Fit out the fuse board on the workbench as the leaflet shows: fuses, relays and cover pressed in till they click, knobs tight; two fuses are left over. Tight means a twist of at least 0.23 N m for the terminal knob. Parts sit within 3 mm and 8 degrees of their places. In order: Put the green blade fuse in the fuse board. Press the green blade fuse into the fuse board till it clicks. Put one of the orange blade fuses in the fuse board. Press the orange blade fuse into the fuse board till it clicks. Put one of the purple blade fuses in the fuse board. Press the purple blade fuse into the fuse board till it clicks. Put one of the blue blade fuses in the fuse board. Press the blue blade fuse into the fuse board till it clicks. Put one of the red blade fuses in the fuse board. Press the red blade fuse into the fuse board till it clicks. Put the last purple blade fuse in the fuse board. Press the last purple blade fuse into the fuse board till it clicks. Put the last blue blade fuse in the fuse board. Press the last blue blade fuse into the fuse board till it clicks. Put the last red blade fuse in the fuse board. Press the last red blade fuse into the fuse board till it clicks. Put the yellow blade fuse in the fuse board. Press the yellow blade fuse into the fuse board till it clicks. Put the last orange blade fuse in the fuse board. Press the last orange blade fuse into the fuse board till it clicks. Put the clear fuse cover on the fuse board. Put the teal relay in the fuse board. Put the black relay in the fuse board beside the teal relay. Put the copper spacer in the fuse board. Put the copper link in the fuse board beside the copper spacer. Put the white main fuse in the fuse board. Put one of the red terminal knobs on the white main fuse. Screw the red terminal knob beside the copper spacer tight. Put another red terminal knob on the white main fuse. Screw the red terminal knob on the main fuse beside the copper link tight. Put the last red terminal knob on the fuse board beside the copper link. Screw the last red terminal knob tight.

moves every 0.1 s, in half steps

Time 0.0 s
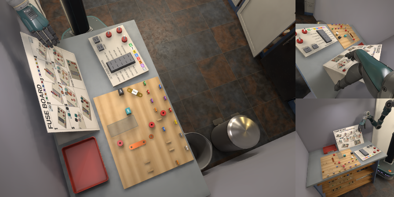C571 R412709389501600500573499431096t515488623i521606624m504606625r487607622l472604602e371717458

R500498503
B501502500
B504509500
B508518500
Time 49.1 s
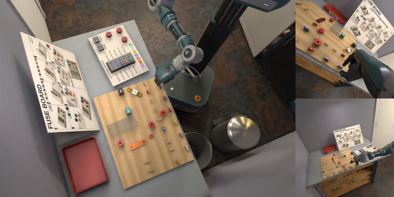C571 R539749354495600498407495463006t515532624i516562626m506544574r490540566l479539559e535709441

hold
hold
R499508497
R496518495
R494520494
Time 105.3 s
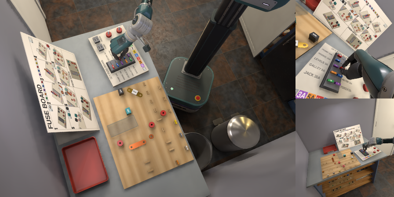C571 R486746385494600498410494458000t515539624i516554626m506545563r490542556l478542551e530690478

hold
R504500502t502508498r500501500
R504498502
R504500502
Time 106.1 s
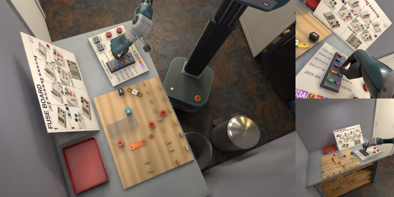C571 R486747385494600498410493457000t515539624i516554626m506545563r490543556l478542551e531690478

hold
hold
R502506501t503513496i503486495m500499501l501499501
R503510499t504518493i504481492
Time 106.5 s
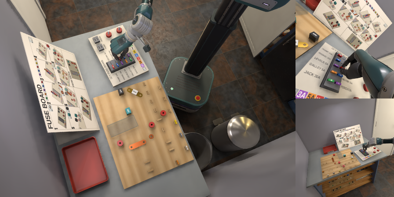C571 R486747385494600498410493457000t515539624i517554626m506545563r490543556l478542551e531690478

R504514500t503518492i503480491
R504518500m500500499
hold
hold
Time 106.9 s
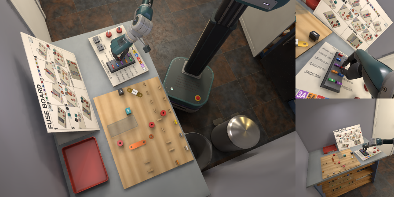C571 R486748386494600497410493458000t515540623i518554626m506545563r490543556l478541551e531691477

R503506499
R503502499
hold
R504502500
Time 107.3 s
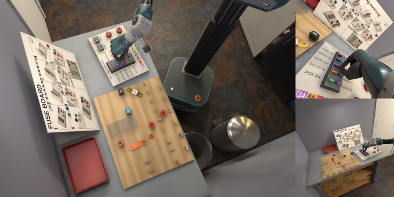C571 R486748385494600498410493458000t515540623i518554626m506545563r490543556l478541551e531690478

hold
Rt504517494l500501499
R503502499t503513496i501485494
R503500499t501505498i500495498l500499500
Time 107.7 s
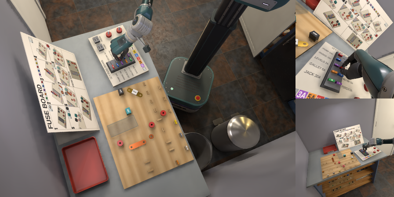C571 R486748385494600498410493458000t515539624i517554626m506545563r490543556l478542551e531690478

Rt500500499i501501500l500499501
R503498499t500499500i501501500
Rt500499500i500502500
R503496499t500498500i500502500
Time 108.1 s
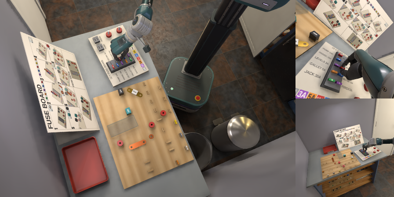C571 R486748385494600498410494458000t515537624i518556626m506545563r490543556l478541551e531690478

R502494501t500495500i499506500m500500502r500499501l501500501
R502484501t500494501m500499506r500500503l501498503e491488504
R504478502t500497501i498504500r500499504l501498503e490484506
R515480506r500497504l501499505
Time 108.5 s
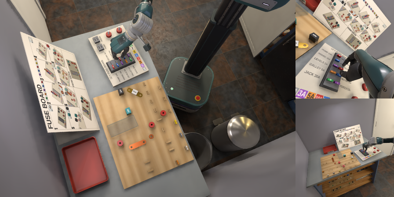C571 R486745386494600498410494458006t515532624i516562626m507544568r490542560l478539554e530689478

R526490511m500500502r500498505
R522500509m500500502r500499505l500500503
R510508503t500499500m500500502r500501503l500500502
R503518499m500500502r500500502l500500502
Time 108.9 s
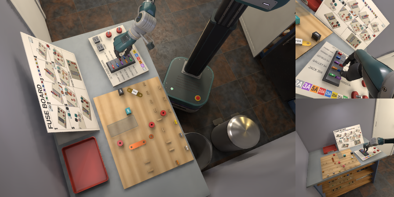C571 R489745387494600498410494457006t515532625i516562626m507543570r490540565l478539559e532689480

R501522498m500500502
R504520500m500500502r500500501
R506516501m500500502
R504506502502500496500t501501500m500500502
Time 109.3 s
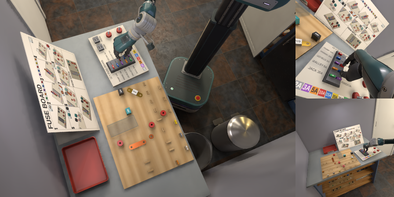C571 R489746387493600497410492458007t515531625i515563626m507543573r490540566l478539560e533690480

R504496502i500499500
R504484502
R503476499
R503482499
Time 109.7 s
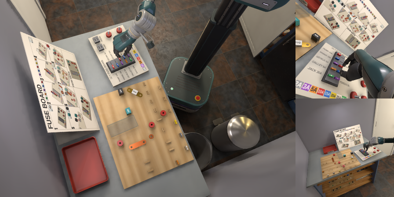C571 R489742387494600498410494457005t515532625i515562626m507543574r490540566l478539560e532688480

hold
hold
hold
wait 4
R501486498
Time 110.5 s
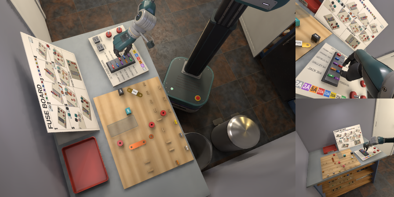C571 R489742387494600498410494457005t515532625i515562626m507543574r490540566l478539560e532688480

R505474496e487488500
R517468482e482494488
R533470463500502500500e481510472
R552480441e483528450
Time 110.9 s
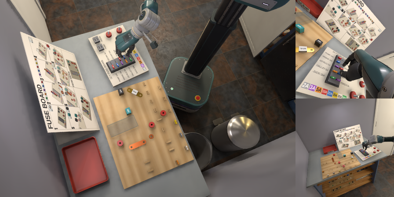C571 R494736382494600497409494458005t515532625i515562626m507543574r490540566l478539560e529688478

R564490427
R570496419
R571496418
R573498419500502500500
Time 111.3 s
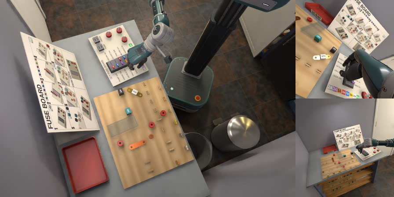C571 R508735365494600498409494459005t515532625i515562626m507543574r490540566l478539560e528699461

R573498419
R573498419e524544404
R573496419498500499500e527536406
R572496420e534532407
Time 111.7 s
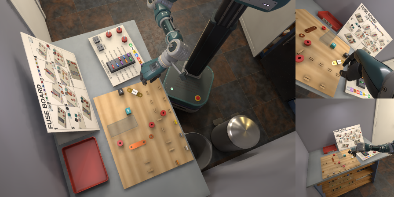C571 R523735348494600498409494460005t515532625i515562626m507543574r490540566l478539560e534709440

R572498420498502499500e541528406
R572498420e543520407
R573496421e544514408
R574496421500502500500e548508410
